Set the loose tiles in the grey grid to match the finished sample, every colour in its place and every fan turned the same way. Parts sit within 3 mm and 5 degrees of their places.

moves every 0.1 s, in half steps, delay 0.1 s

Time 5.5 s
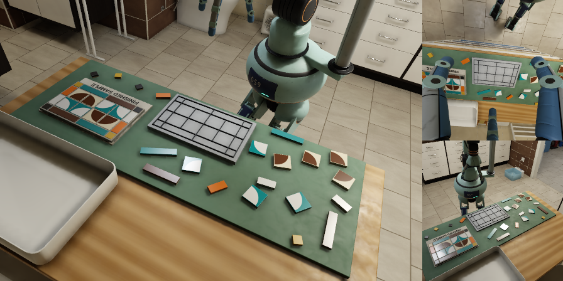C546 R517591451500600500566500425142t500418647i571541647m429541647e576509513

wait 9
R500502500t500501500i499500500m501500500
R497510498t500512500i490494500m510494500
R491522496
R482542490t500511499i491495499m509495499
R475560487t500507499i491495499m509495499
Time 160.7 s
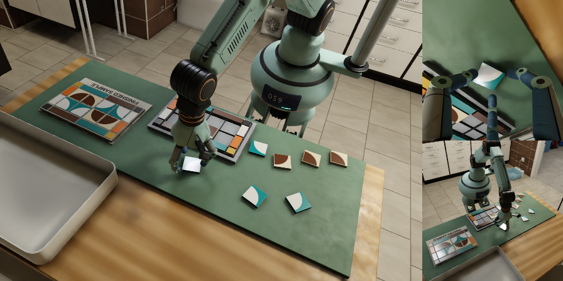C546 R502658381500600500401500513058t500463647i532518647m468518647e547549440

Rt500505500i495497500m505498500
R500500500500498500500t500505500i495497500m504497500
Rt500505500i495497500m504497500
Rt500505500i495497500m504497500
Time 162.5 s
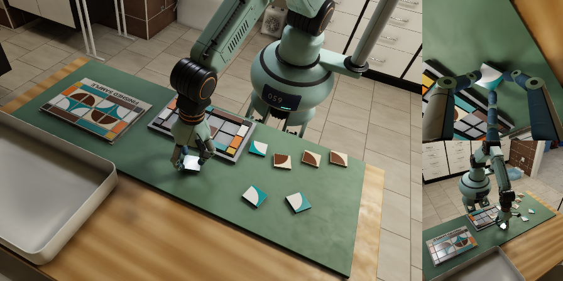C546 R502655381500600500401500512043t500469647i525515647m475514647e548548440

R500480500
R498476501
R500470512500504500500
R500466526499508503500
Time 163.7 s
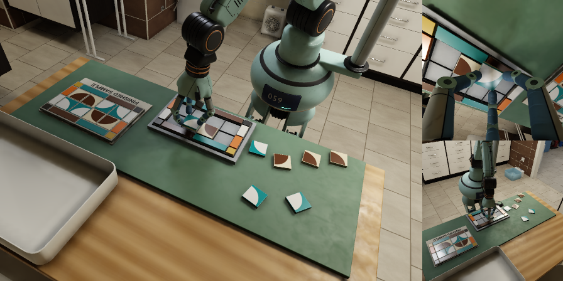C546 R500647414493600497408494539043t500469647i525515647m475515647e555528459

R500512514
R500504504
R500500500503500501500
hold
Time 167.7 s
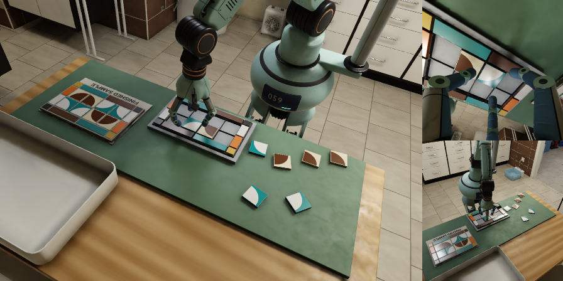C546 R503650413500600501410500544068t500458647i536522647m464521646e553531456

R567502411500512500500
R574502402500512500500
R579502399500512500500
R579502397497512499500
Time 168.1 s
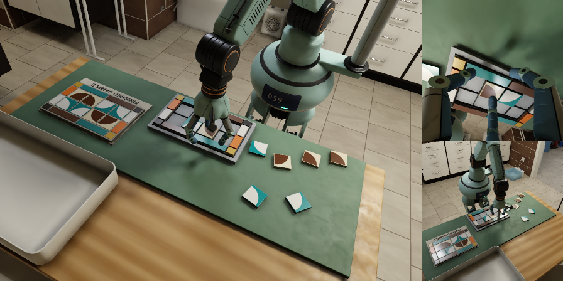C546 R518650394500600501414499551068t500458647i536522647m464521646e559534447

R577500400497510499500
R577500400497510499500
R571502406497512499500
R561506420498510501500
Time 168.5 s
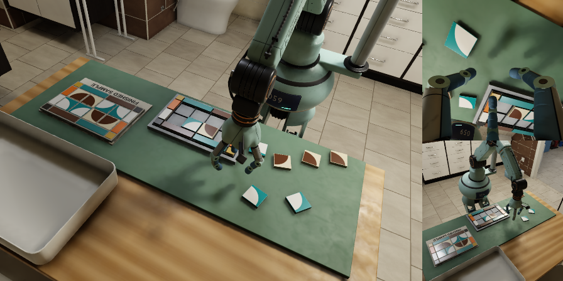C546 R533650374500600501418500557068t500458647i536522647m464521646e564538440

R544518442500508500500
R527526467499504498500
R512520485
hold
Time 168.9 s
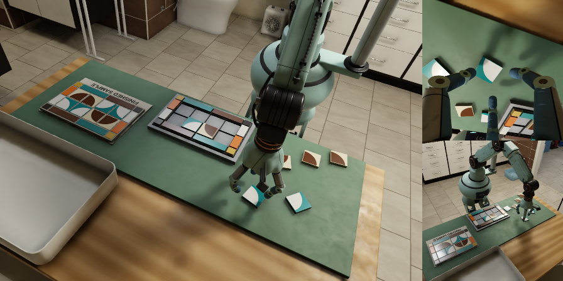C546 R543654361500600501422499562068t500458647i536522647m464521646e567546432

hold
hold
hold
hold
R496512498500502500500t500505500i496497500m504497500
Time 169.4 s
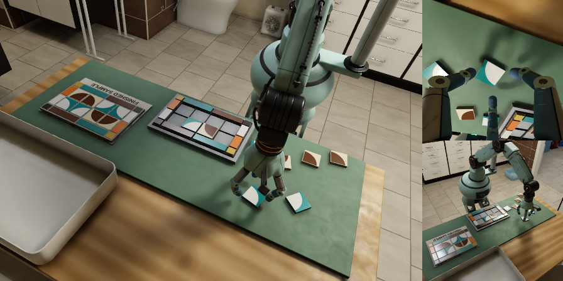C546 R544655361500600500422500562068t500458647i536522647m464521646e567546431

R495522496500504500500
R496518498t500505500i496497500m504497500
Rt500505500i496497500m504498500
Rt500505500i496497500m504498500
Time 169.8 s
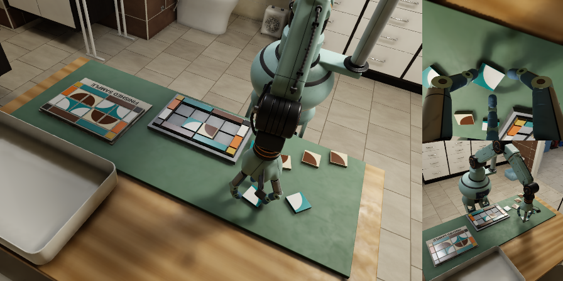C546 R543658360500600500423500564060t500463647i533519647m467519647e567548430

R500500500t500505500i496497500m504498500
Rt500505500i496498500m504498500
Rt500505500i496498500m504498500
Rt500505500i496498500m504498500
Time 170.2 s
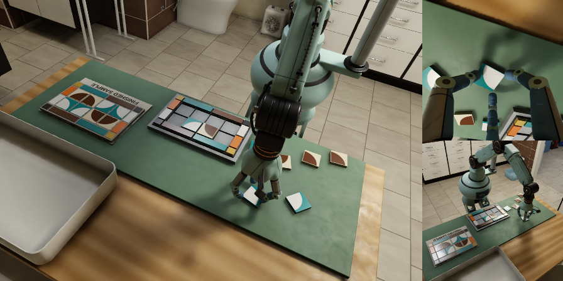C546 R543658360500600500423500564049t500468647i528516647m471517646e567548430

Rt500500499i496498500m504498500
Rt500499500i496498500m504498500
Rt500504499i496498499m503498499
Rt500510497i490495496m509495496
Rt500514495i485492493m515492493
Rt500515495i484491493m516491493
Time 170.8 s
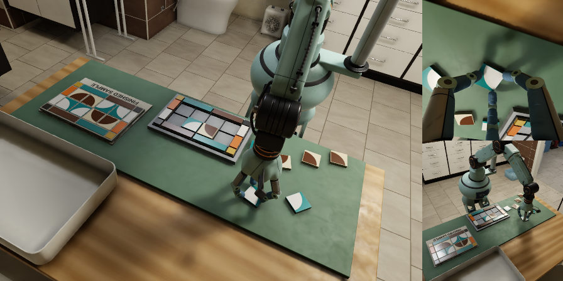C546 R543658360500600500423500564044t500470647i525515647m474515647e567548430

hold
R500502500
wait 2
R500498500
R500496500
R500492500
R500488500
R500484500
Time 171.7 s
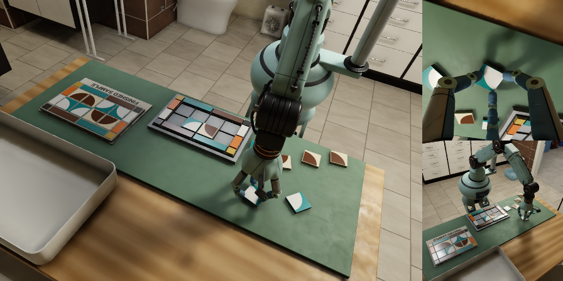C546 R543656360500600500423500564044t500470647i525515647m474515647e567547431

R500482500
R500480500
R498478501
R492470510
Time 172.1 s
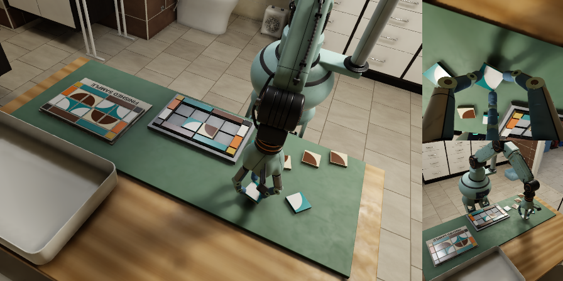C546 R543652360500600500423500564044t500470647i525515647m474515647e567546432

R480464524500498500500
R460474546499494503500
R443488564499492503500
R430496581499490503500
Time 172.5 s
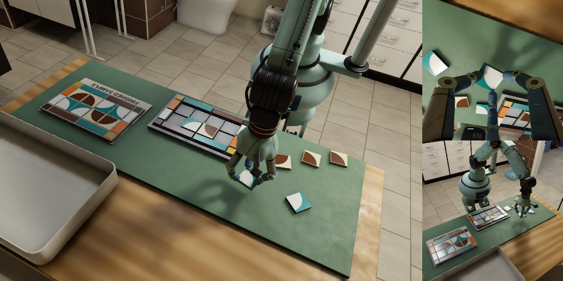C546 R535647370499600499421500561044t500470647i525515647m474515647e565539439

R422500591500488504500
R419500593500488504500
R417500594500490504500
R419500593500490504500
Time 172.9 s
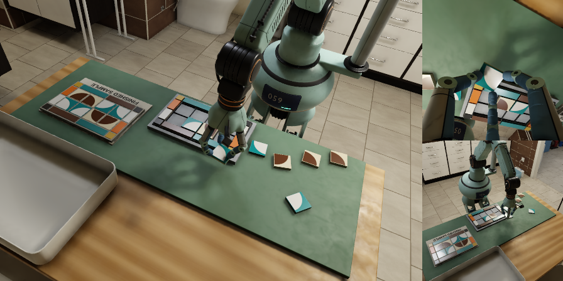C546 R517647390496600498416498554044t500470647i525515647m474515647e559532449

R420500592500490504500
R420498595500490504500
R420500592502490503500
R427500583502490503500
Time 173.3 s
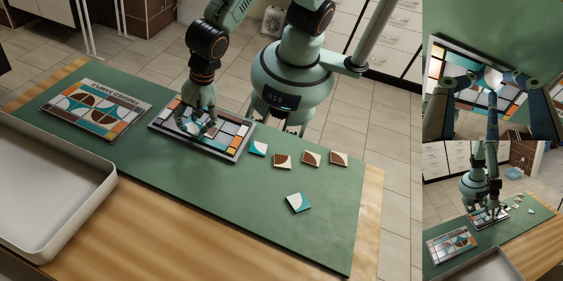C546 R502646407494600498412496548044t500470647i525515647m474515647e555530456

R435502573500490504500
R456508551499492503500
R474516530501496502500
R487512513
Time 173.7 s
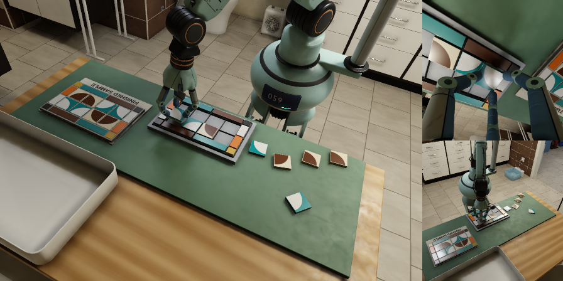C546 R489648422492600497409494542044t500470647i525515647m474515647e549530462

hold
hold
hold
R501512502
R499520503
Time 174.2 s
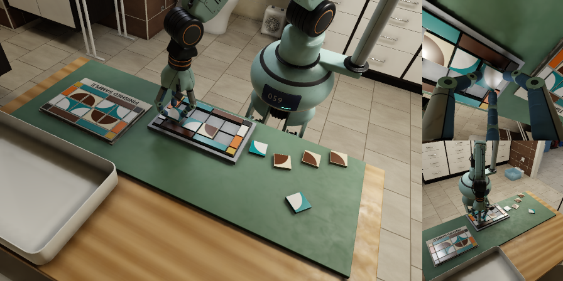C546 R488649422492600497409494542044t500470647i525515647m474515647e548530461

R498518501
R500510500
R504506500
R506502501499500498500
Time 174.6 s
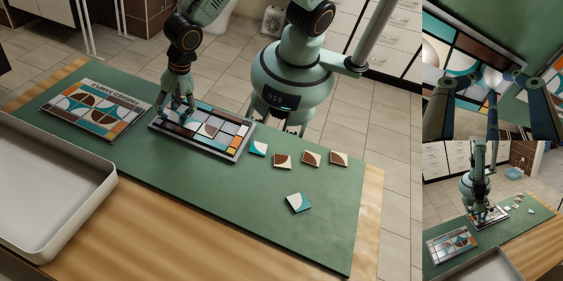C546 R488653422492600498409494542044t500470647i525515647m474515647e547532460

R501502502502500492500
R496504500505500485500
R496504498504500488500
hold
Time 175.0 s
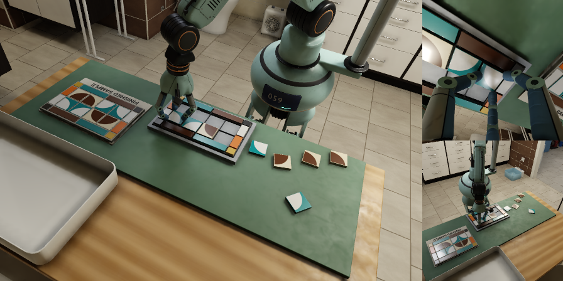C546 R489653423499600500409499542044t500470647i525515647m474515647e544534460

hold
hold
Rt500514495
Rt500508497i490494496m510494496
Rt500496499i502501499m498501499
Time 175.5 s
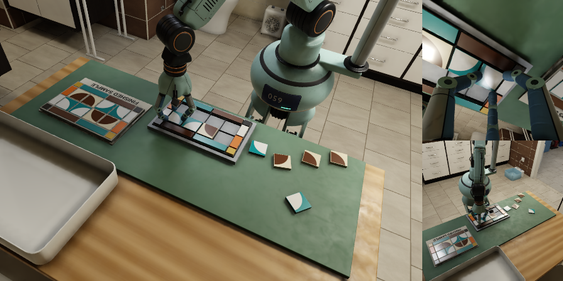C546 R489653422500600500409500542044t500470647i525515647m474515647e544534459

Rt500489500i510506500m490505500
Rt500487500i512507500m489506500
Ri510506500
Rt500496500
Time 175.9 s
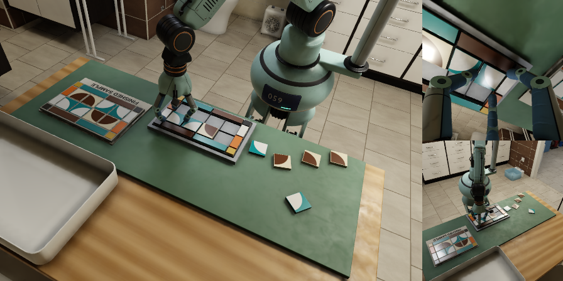C546 R489653422500600500409500542066t500458646i535520647m465520647e544534459

Ri501501500m499501500
hold
R500496500
R500492500
R498486501
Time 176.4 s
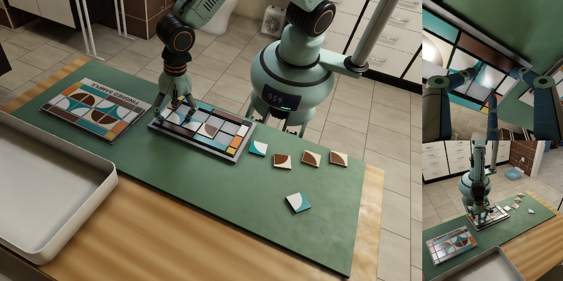C546 R489653422500600500409500542069t500457646i537521647m464521646e545534460

R498482501
R500486500
hold
hold
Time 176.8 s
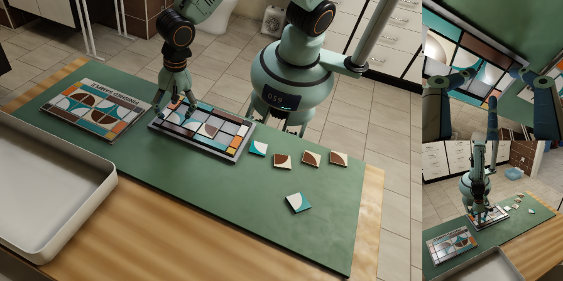C546 R489650423500600500409500542069t500457646i537521647m464521646e545533460

hold
R513500494500498500500
R529500487500496500500
R555500475500494500500
R579502465500490500500
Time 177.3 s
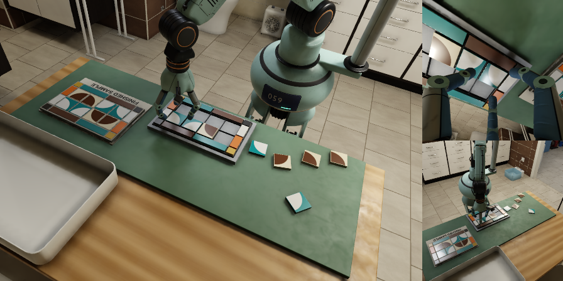C546 R492650421500600500409500541069t500457646i537521647m464521646e547532460

R600500457500488500500
R611500452500488500500
R617502449499486498500
R615502450499486498500
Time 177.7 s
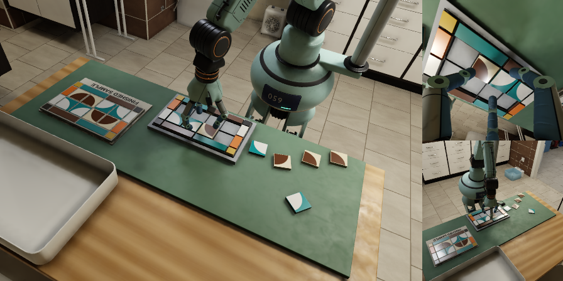C546 R512650412499600500406499533069t500457646i536521647m464521646e557528458

R615500450501488497500
R615500450499488498500
R616502452499488498500
R613502451499488498500
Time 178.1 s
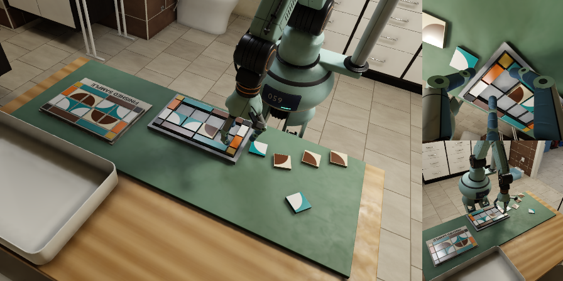C546 R538650401499600500403499523069t500457646i536521647m464521646e568525455

R605502453501488497500
R591504460501488497500
R563516473499492498500
R538526481499494498500
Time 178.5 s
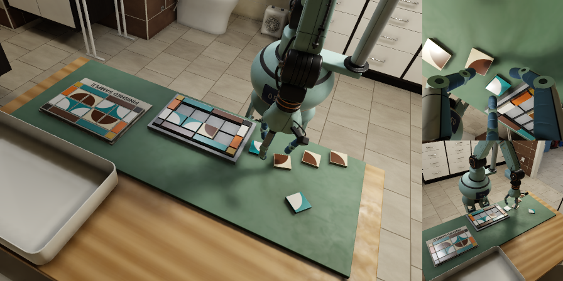C546 R561651392500600501401500514069t500457646i536521647m464521646e576526451

R516520492
hold
R500500500
hold
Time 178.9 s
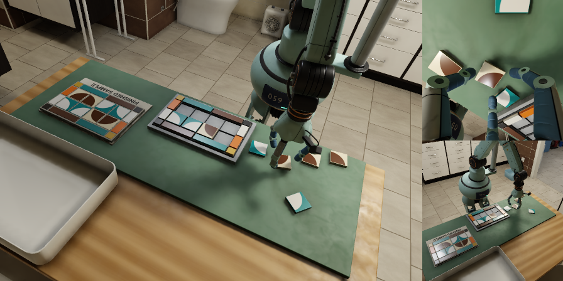C546 R566655389500600500401500512069t500457646i536521647m464521646e577528447

hold
hold
R498512501t500505500i496497500m504497500
R496522500
R496518500t500505500i496497500m504497500
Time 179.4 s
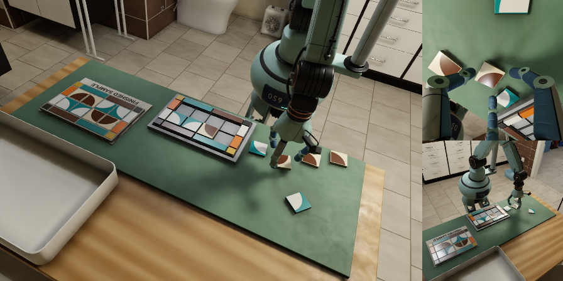C546 R566656389500600500401500512065t500460646i535520647m465520647e577529446

Rt500505500i495497500m504498500
R500502500t500505500i495498500m504498500
Rt500505500i495498500m504498500
Rt500505500i495497500m504498500
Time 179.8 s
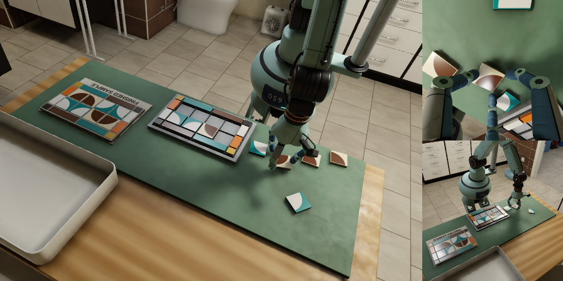C546 R565658389500600500401500512054t500465646i530517647m469518647e576529445

R500500500t500505500i496497500m504498500
Rt500505500i496497500m504498500
Rt500502500i495497500m504498500
Rt500499500m504498500
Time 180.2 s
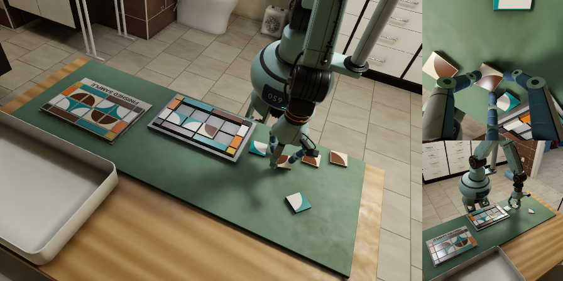C546 R565657389501600500401501512044t500469647i525514647m474515647e577529446

Ri498499500m501500500
Rt500506498i493497497m506497498
Rt500511497i488494495m512494495
Rt500515495i483491492m516491493
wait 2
R500500500
R500496500
R500492500
R500488500
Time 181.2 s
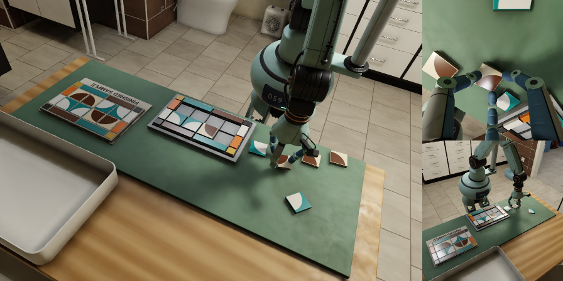C546 R565657389500600500401500512044t500469647i525514647m474515647e577529446

R500486500
R500482500
R500480500
R498478501
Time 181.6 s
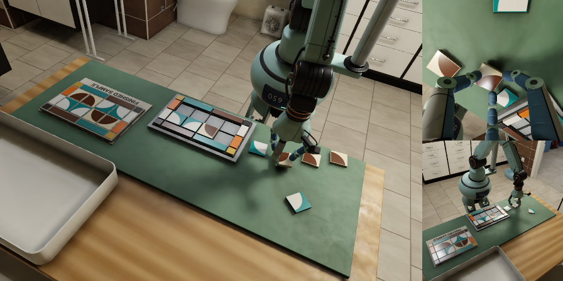C546 R565653389500600500401500512044t500469647i525514647m474515647e577527448

R492470505501502502500
R477464509499506503500
R455474519498510504500
R434488527498516504500
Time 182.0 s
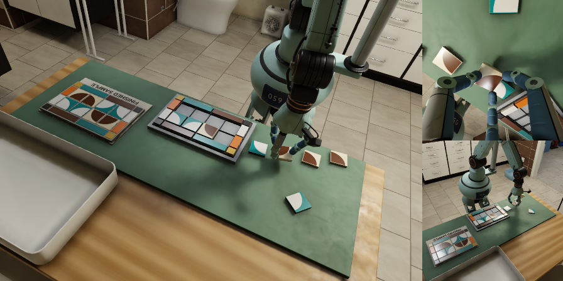C546 R562647391499600499401499515044t500469647i525514647m474515647e577524453

R420498533498518504500
R412500536498518504500
R407500536496520505500
R408498538497520507500
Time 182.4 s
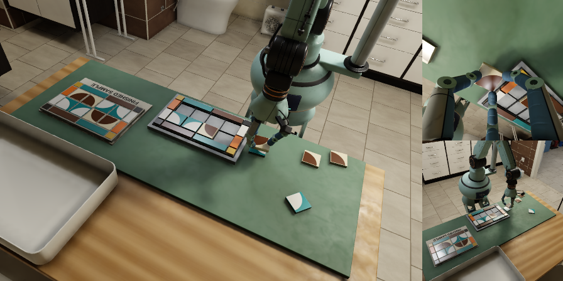C546 R546647397497600498403498526044t500469647i525514647m474515647e573523456

R416498536497518507500
R428502528498516504500
R449510520498512504500
R468516513499508503500
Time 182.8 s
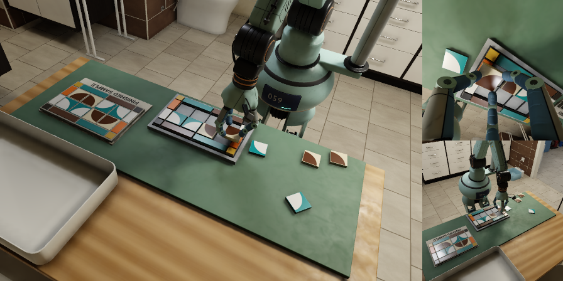C546 R526647405493600496409496540044t500469647i525514647m474515647e566523459

R485512507
hold
hold
hold
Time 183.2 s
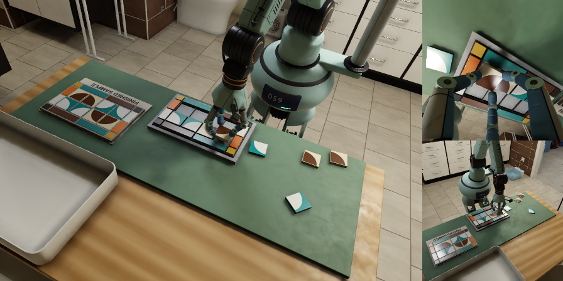C546 R523649406492600496410495542044t500469647i525514647m474515647e565524458

R501512502499500503500
R501522502
R500518500498500501500
R500510500
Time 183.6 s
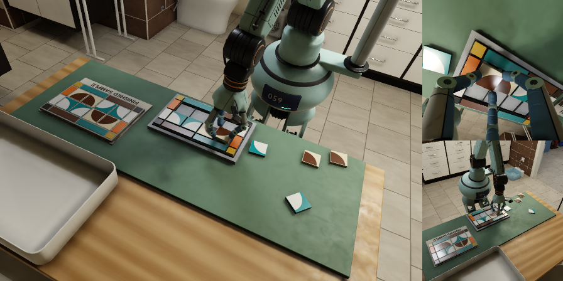C546 R524652406491600495410494542044t500469647i525514647m474515647e564525457

R502506503
R505502504
R501502502504500491500
R496504498507500484500
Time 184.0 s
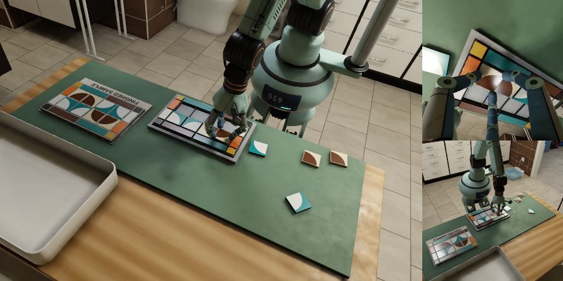C546 R524653407492600495410495542044t500469647i525514647m474515647e563526456

R496504498504500488500
hold
hold
hold
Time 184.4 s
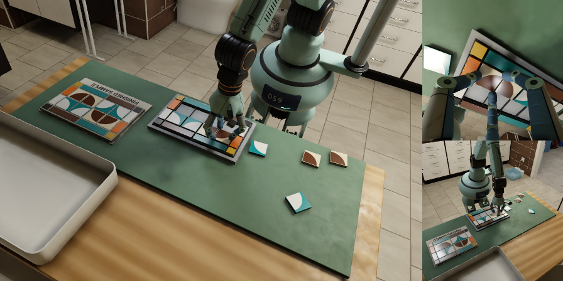C546 R524653406499600498409500542044t500469647i525514647m474515647e561527455

Rt500514495
Rt500508497i490495495m510494495
Rt500497499i502502499m499501499
Rt500490500i511506500m491506500
Rt500488500i513507500m489507500
